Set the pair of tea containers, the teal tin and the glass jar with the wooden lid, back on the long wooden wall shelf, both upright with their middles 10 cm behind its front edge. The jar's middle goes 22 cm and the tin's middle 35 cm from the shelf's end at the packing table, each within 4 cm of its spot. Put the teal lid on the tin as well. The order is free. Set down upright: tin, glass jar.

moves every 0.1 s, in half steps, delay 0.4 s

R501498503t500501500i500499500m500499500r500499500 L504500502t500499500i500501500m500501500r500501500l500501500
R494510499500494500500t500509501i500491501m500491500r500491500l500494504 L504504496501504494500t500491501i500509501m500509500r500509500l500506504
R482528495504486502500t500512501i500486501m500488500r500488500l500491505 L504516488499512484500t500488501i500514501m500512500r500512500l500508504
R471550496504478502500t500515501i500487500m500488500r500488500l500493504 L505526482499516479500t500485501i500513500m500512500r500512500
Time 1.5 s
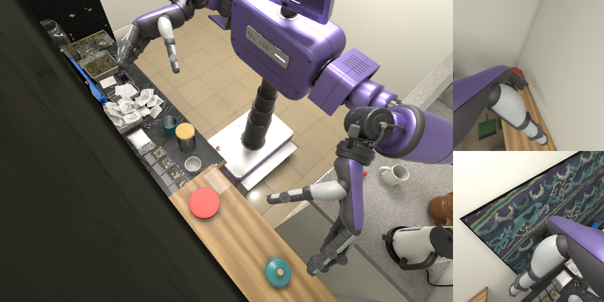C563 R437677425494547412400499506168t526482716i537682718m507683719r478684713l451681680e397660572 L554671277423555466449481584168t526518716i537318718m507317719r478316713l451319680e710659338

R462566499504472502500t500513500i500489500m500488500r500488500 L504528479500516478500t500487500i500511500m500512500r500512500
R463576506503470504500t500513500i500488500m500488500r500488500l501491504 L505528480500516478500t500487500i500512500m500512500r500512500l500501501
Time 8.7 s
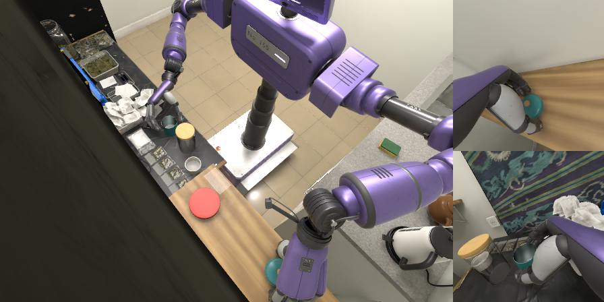C563 R434807445537557427413493451103t526518718i537646719m507647719r478648713l452651691e445765639 L557733253500600500519500598107t526484718i537352719m507351719r478350713l452347691e683639330

R501498503
hold
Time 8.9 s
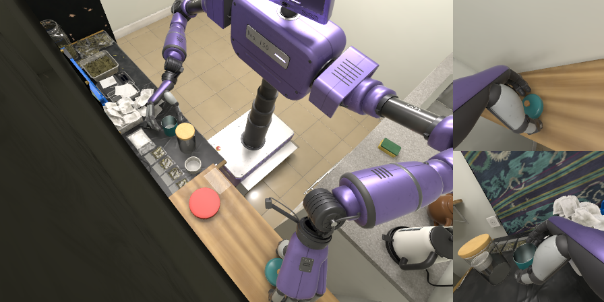C563 R434808445537557427413493451103t526518718i537646719m507647719r478648713l452651691e445765639 L557733253500600500519500598107t526484718i537352719m507351719r478350713l452347691e683639330

Rt500508500i500492500m500491500r500492500l500493500 Lt500492500i500508500m500508500r500508500l500508500
Rt500512500i500488500m500488500r500488500l500489500 Lt500488500i500512500m500512500r500512500l500512500
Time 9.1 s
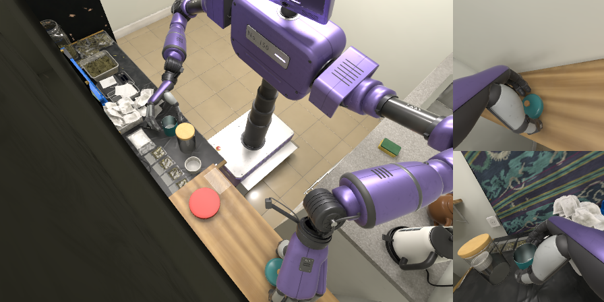C563 R434808445537557427413493451103t526518718i537646719m507647719r478648713l452651691e445765639 L557733253500600500519500598107t526484718i537352719m507351719r478350713l452347691e683639330

Rt500512500i500488500m500488500r500488500l500490500 Lt500488500i500512500m500512500r500512500l500511500
Rt500502500i500488500m500488500r500488500l500490500 Lt500490500i500512500m500512500r500512500l500511500
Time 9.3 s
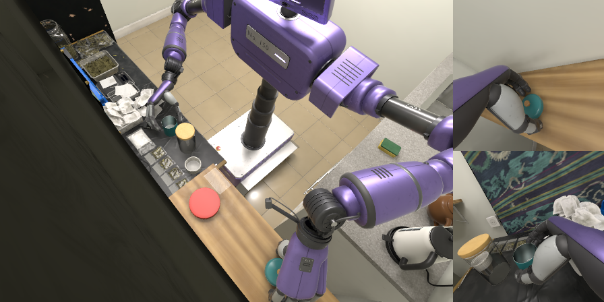C563 R434808445537557427413493451103t526518718i537646719m507647719r478648713l452651691e445765639 L557733253500600500519500598107t526484718i537352719m507351719r478350713l452347691e683639330

Rt500495500i501500500m500488500r500488500l500490500 Lt500502500i500501500m500501500r500506500l500505500
Rt500508499i500497499m500499499r500496500l500496500 Lt501492499i500503499m500501499
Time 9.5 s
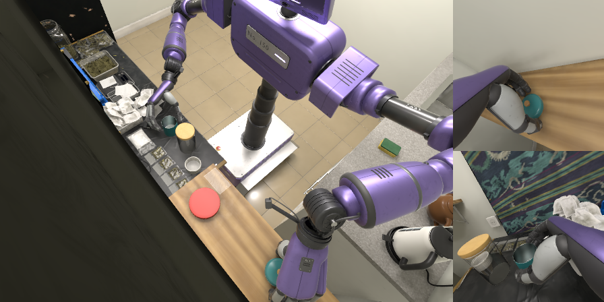C563 R434808445537557427413493451089t526524718i537639719m507639719r478641713l452644692e445765639 L557733253500600500519500598093t526478718i537359719m507358719r478357713l452355691e683639330

Rt501524497i500493499m500502499 Lt501480498i500507499m500502499
Rt502534495i499487498m500500498 Lt502471495i499513498m500506498
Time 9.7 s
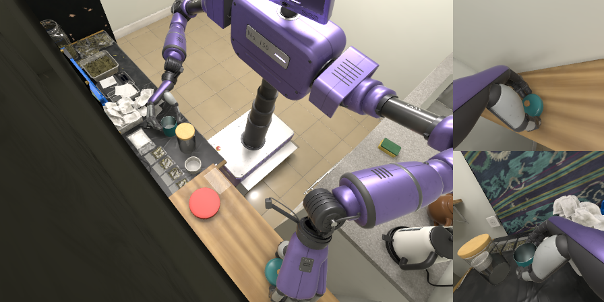C563 R434808445537557427413493451081t526528718i537635720m507635720r478636713l452640691e445765639 L557733253500600500519500598085t526474718i537363719m507363719r478362713l452360691e683639330

R502490501t502527496m500494498 L504488502t501474496m500507498
R502478501t502527496i499481498m500489498r500498500l500497500e495512484 L504472500t501473496i499518498m500511498r500503500l500503500
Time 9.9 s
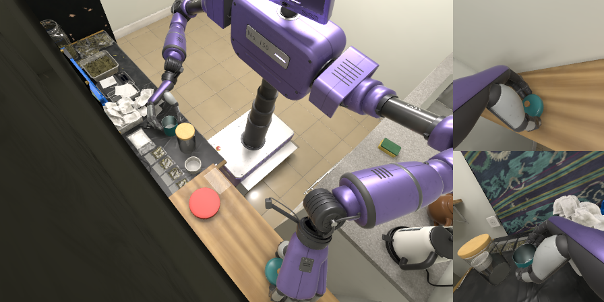C563 R434808445537557427413493451082t527522718i537633720m507629720r478627713l452632691e445765639 L557732253500600500519500598085t526476718i537364720m507364720r478367713l452364691e683639330

R500460500i499481497r500497500e499518484 L507454499m501512498
R502448501e501522480 L510438498r500503500l500503500
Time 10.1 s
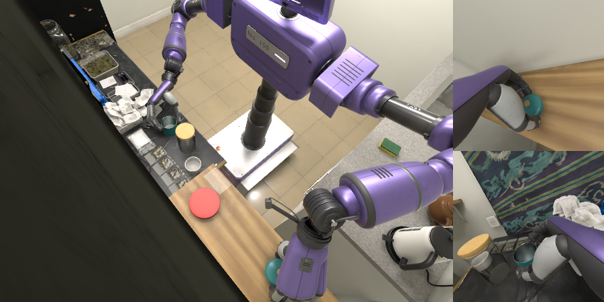C563 R434808445537557427413493451079t526530717i537635719m507635719r478630713l452634692e445765639 L557733253500600500519500598082t526471718i537363719m507363719r478367713l452364691e683639330

R496434498e498524477 L512426495
R492424494e480512472 L515416488
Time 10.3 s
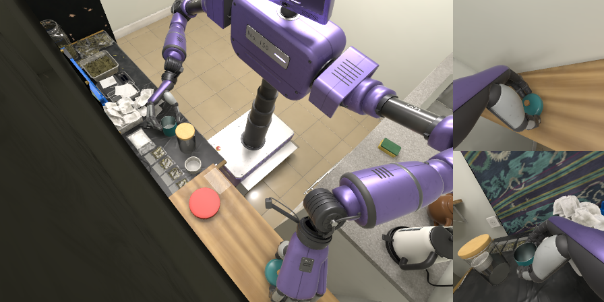C563 R434807445537557427413493451078t526530717i537635719m507635719r478630713l452634692e445765639 L557731253500600500519500598081t527470717i537363719m507362719r478367713l452364691e683639330

R491422491e462494469 L518414487
R491426491e455484470 L517416484
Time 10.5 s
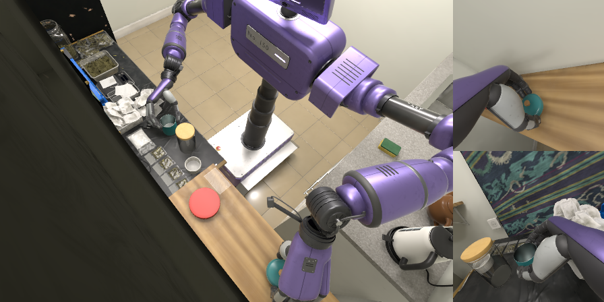C563 R434801445537558427413493451078t526530717i536634719m507633719r478627713l452631692e446767638 L558725253500600500519500598081t526471718i537364719m507364719r478370713l452367691e684637331

R493434492e458484472 L515428488
R494446495e464488473 L513442491
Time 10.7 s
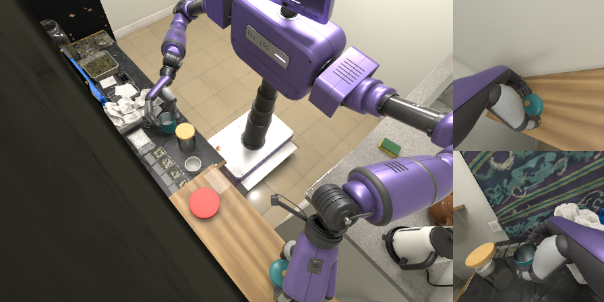C563 R433793444537558427413494451078t526529717i536634719m507633719r478627713l452631692e446768637 L559716252500600500520500598081t526472718i537364719m507364719r478371713l452367691e684635333

R495462497e475496478 L512460495
Re486504484
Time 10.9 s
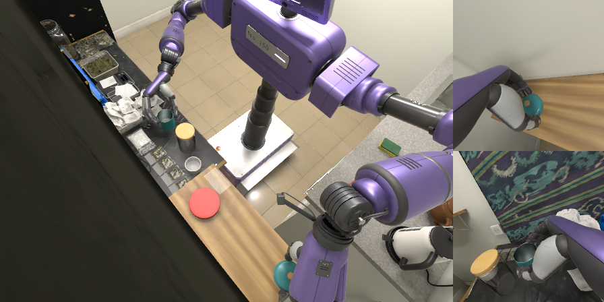C563 R432787443537558427413494451078t526529718i536634719m507633719r478627713l452631692e444767636 L560709250499600500520500598081t526472718i537364719m507364719r478371713l452367691e685634334

L504494502
hold
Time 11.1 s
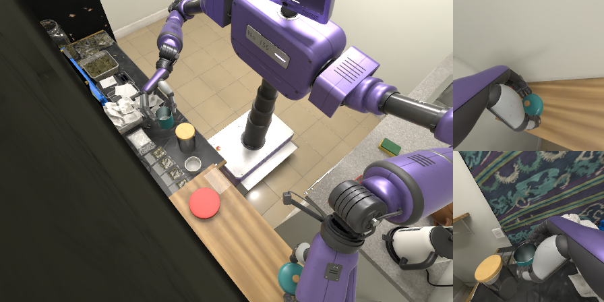C563 R431781442537558427413494451078t526529718i536634719m507633719r478627713l452631692e440764635 L561702249499600501520499598081t526472718i537364719m507364719r478371713l452367691e685632335

R503498504497500501500
R503498504
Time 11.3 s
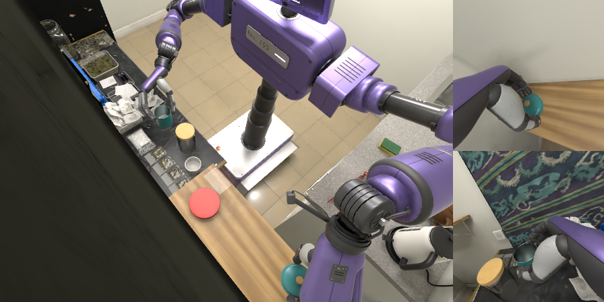C563 R430778442537558427413493451078t526529718i536634719m507633719r478627713l452631692e438763634 L562698248500600500520500598081t526472718i537364719m507364719r478371713l452367691e685631336

hold
hold
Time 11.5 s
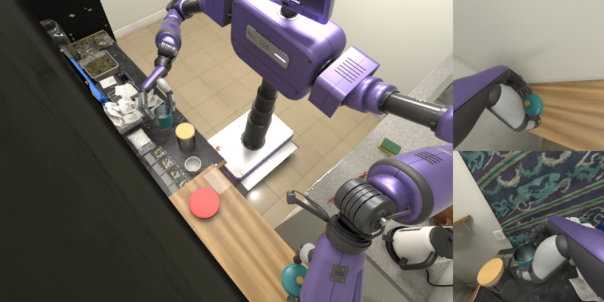C563 R430778442537558427413493451078t526529718i536634719m507633719r478627713l452631692e438763634 L562699248500600500519500598081t526472718i537364719m507364719r478371713l452367691e684631336

hold
L502500501
